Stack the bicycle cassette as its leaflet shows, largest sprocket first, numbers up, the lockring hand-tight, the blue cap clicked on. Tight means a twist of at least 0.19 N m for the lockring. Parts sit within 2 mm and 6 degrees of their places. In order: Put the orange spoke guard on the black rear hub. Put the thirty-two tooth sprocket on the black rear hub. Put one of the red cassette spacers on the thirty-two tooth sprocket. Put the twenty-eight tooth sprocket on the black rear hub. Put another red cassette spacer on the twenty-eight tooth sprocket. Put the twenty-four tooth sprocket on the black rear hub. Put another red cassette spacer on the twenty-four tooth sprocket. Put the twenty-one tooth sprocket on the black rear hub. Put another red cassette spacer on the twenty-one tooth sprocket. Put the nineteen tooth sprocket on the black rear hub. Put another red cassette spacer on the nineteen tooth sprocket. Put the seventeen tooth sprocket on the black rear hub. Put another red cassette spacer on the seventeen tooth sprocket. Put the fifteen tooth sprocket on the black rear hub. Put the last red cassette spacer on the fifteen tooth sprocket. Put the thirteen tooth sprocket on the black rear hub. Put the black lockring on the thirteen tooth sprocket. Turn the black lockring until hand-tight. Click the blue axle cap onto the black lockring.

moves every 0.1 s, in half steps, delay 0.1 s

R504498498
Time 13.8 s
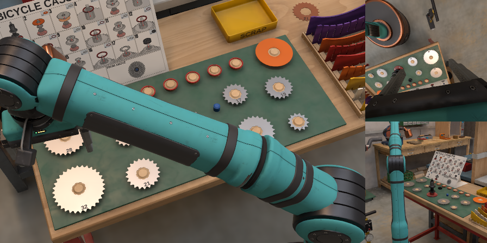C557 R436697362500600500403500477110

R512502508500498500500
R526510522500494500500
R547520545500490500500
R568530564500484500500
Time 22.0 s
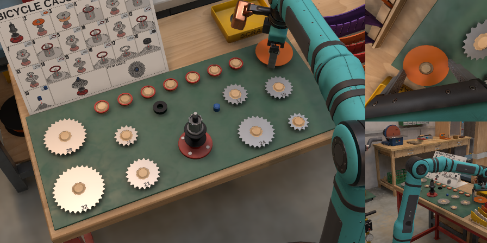C557 R561786497500600500474500403105

R498410496
R492392490
R486382481
R474384466
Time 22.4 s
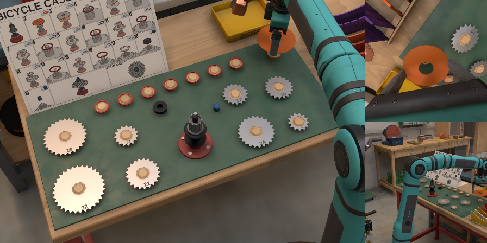C557 R560769496500600500474500403105

R461394450
R446414433
R436432419
R430454410
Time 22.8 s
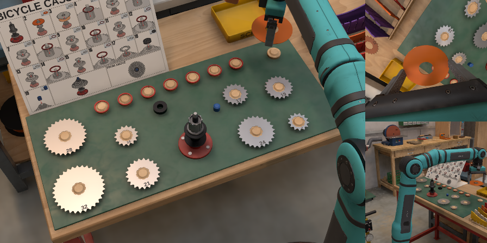C557 R551750485500600501474501403105

R426470405
R423484403
R422492400
R422494400499500502500
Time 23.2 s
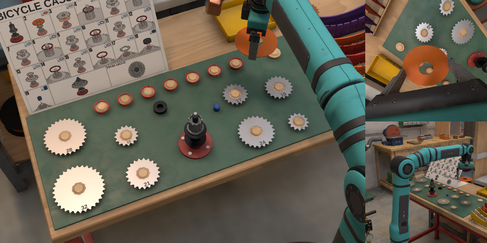C557 R537746468501600501474501403105

R422496400
R421494402
R421496402
R422496400
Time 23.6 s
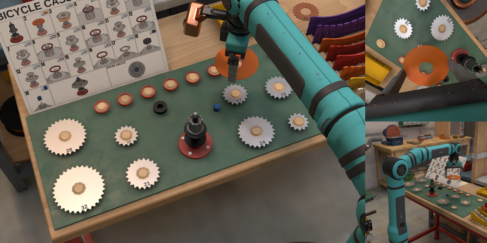C557 R523746450501600500474500403105

R422494400
R422494400
R423496403
R427500408
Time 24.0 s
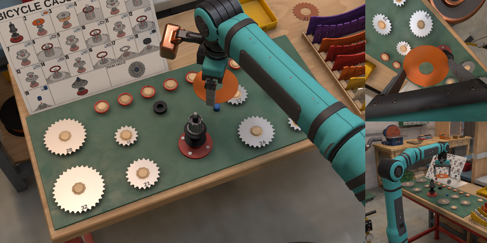C557 R509745432501600501474501403105

R436506416
R455524441
R474544466
R490556486
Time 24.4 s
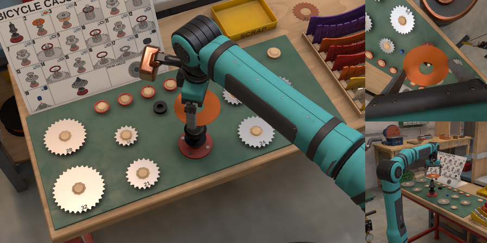C557 R501748420500600500474500403105

R498554496
R501534498
hold
hold
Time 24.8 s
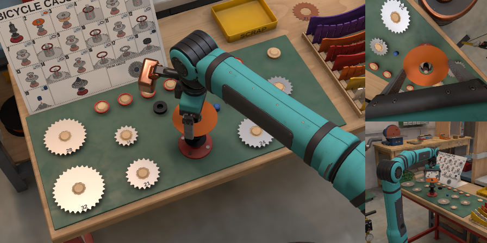C557 R500757420500600500474500403105

R501498498
hold
hold
hold
R504498498
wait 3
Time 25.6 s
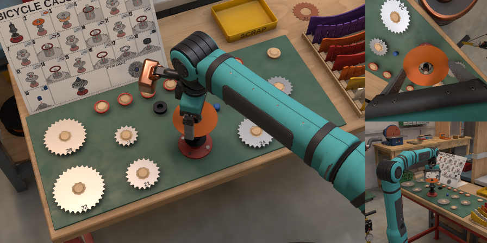C557 R500757420500600500474500403105

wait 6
R501502498
R501504498
R501506498
R503504499
R503504499
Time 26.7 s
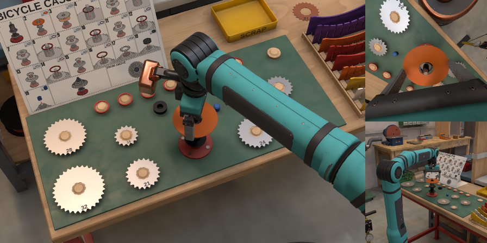C557 R500758420500600500474500403105

hold
R501506498
R501508498
R501512498
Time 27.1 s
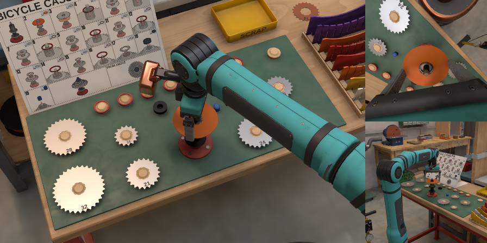C557 R500759420500600500474500403105

R501510498
R501512498
R501510498
R501510498
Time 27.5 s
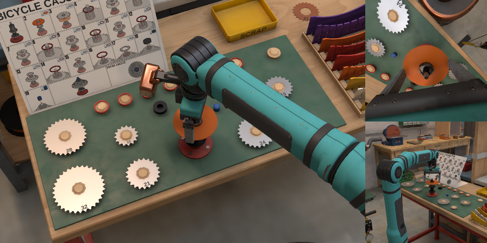C557 R500761420500600500474500403105

R501510498
R501512498
R501512498
R501512498
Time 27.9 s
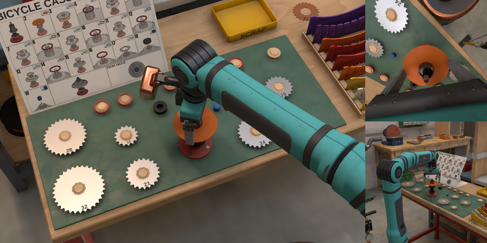C557 R500764420500600500474500403105

R501510498
R501510498
R501510498
hold
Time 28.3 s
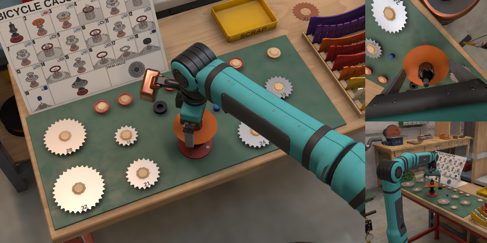C557 R500766420500600500474500403105

R501502498
hold
hold
R501498498500500500514
hold
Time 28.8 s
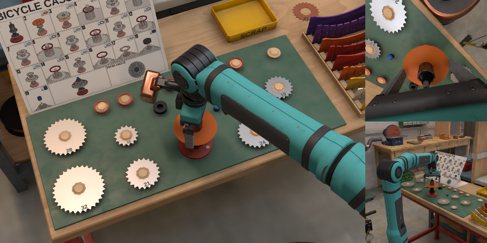C557 R500767420500600500474500403105

hold
hold
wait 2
R504476498
R504450498
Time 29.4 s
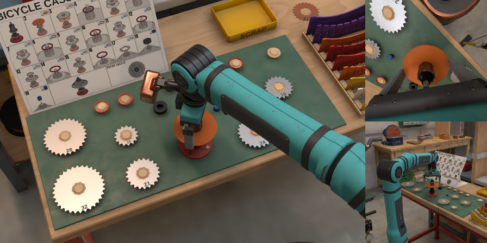C557 R500767420500600500474500403110

R501416498
R493400493503500499500
R463418476513496499500
R431452456521492497496
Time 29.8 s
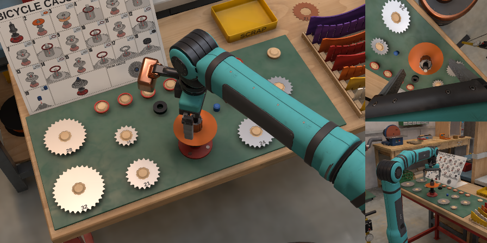C557 R499753419500600501474501403110

R407486441528490497500
R400504438531490497500
R396510436531490497500
R396512436531490497497
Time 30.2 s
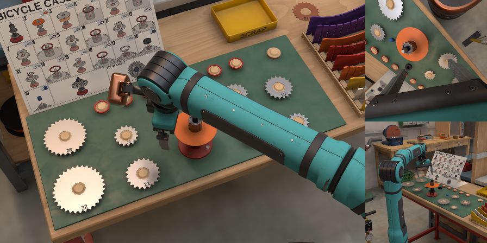C557 R480750408502598521481521404106

R395514435531488497500
R395514435531488497500
R395512435531488497500
R395512435531490497496
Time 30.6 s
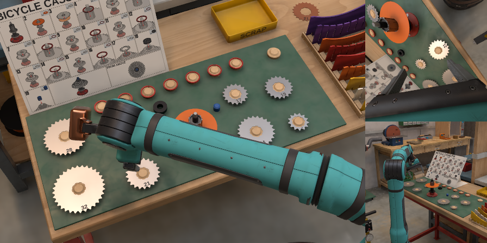C557 R464752398503593538487538408103

R397512434531490497500
R397512434531488497500
R397512434531488497500
R400518438533488498497
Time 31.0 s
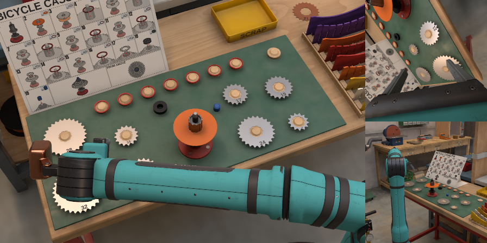C557 R442755384502582557495557418099

R411530446535490497500
R430542458535490497500
R451554472537494498500
R469560482539496499500
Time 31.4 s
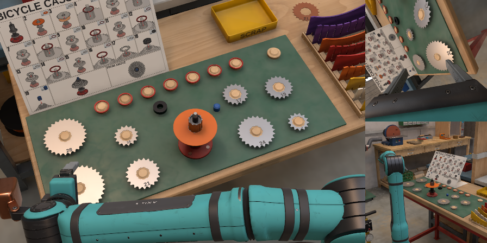C557 R428763376499567574501574433096

R484560492538500501500
R493554496532500499500
R500540500519500501500
R502526501
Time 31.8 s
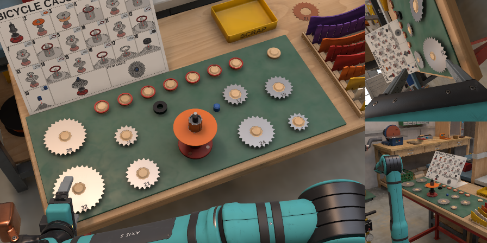C557 R425772375499552586501586448096

R502512501
hold
hold
hold
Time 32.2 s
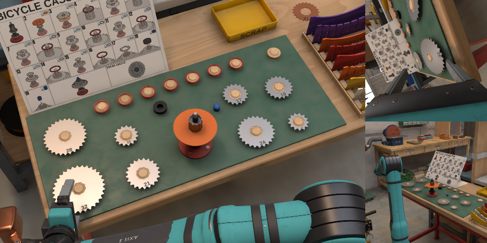C557 R425775375499550586501586450096

R503502502
R504506508
R503506514
R502502518503500499500
R501496520506500499500
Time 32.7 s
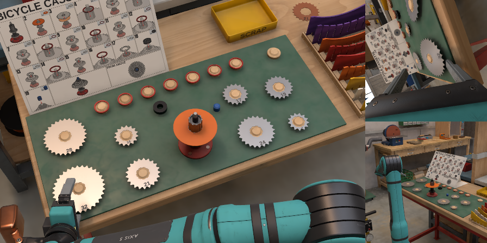C557 R425776378499550587501587450096

R502494523510500499481
R502492518509500501500
R502492508506500502470
hold
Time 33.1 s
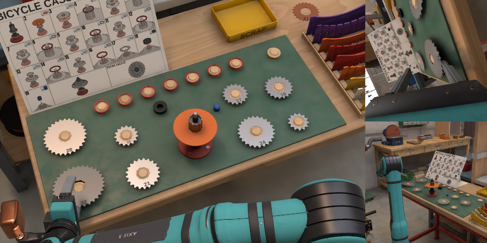C557 R425776381499546589501589454067

R502494494503500499470
R503496492
R502498489503500499469
R502498489
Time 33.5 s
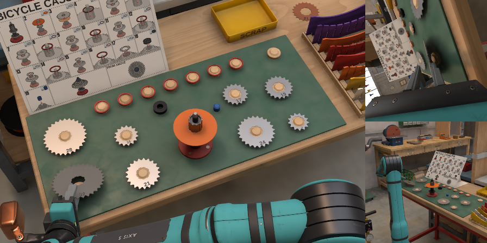C557 R425775380499545589501589455016

R502498489
R502498494502500501500
R502496497
hold
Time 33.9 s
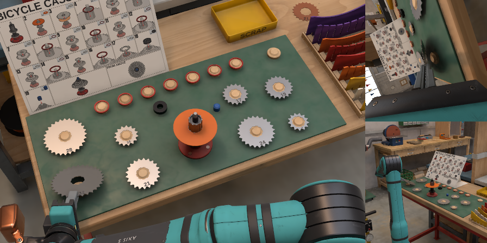C557 R425776379499544590501590456001

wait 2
R503478499504500501500
R503458499510500499500
R506436502523500501500
R508426503534500499500
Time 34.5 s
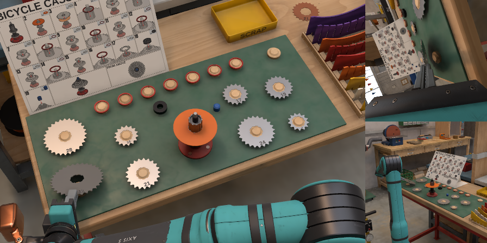C557 R425771379499541591501591459001

R511424505543500500500
R516426506545500501500
R522432507545500501500
R531436508543500500500
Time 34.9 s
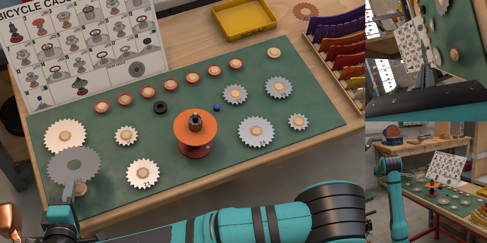C557 R427760380499520598500598480001

R541442511533500501500
R557446516522500500500
R580456524
R600466533
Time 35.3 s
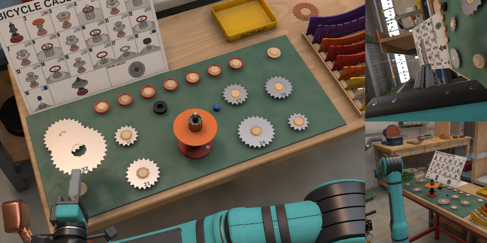C557 R435749383498499600500600501001

R615478536
R620486539
R623492539
R623494539497502501500
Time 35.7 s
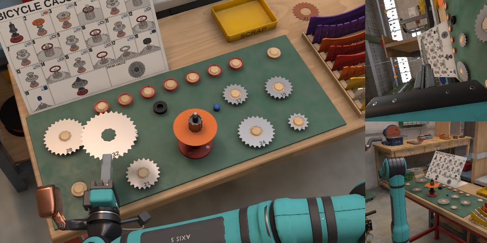C557 R452745389498498600500600502001

R623494539
R623492539
R623494539
R622494538
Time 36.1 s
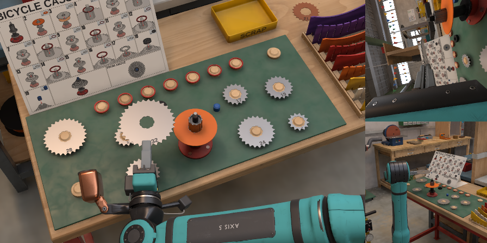C557 R477744398499499600500600501001

R614498535500500500500
R603504533
R574524523
R543542512
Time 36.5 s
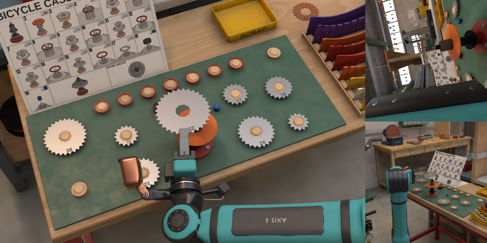C557 R497745405498500600500600500001

R516554501
R506552499
R501536498
hold
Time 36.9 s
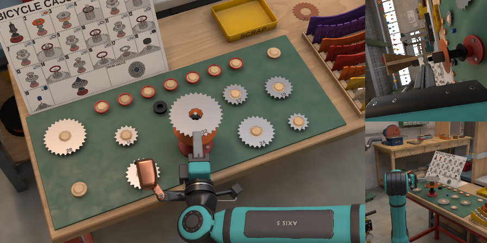C557 R501755406498500600500600500001

hold
hold
hold
R499500497
R501504496
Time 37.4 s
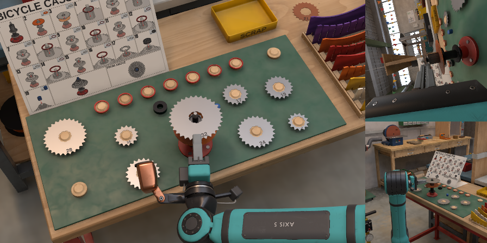C557 R500756406499500600500600500001

R501506496
hold
R501502498
R501502498
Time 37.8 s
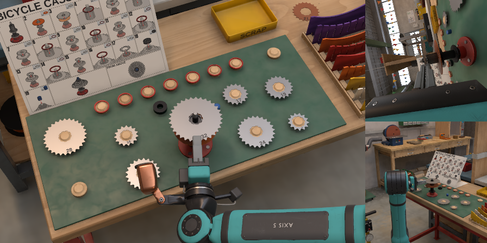C557 R500757406499500600500600500001

R499504497
R499506497
R499508497
R501510498
